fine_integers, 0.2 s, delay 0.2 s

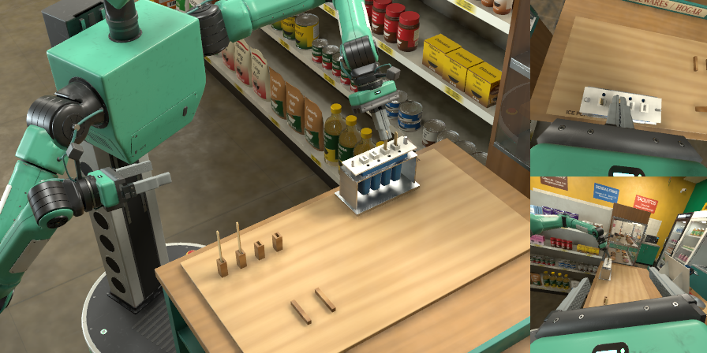R 425 -281 376, 39 92 -7, 86 -34 38, 110. L 609 293 192, 51 -20 -83, -36 -93 0, 1. Base. Camera 1349 -999 1316, -51 57 -64, 78 63 -5
42495,-28144,37611,-14094,-13977,-17138,11000,60881,29261,19152,28568,-5368,8598,72,0,0,0

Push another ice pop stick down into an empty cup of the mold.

42491,-28141,37612,-14085,-13981,-17149,11000,60836,29275,17234,28565,-5356,8607,0,0,-5,3
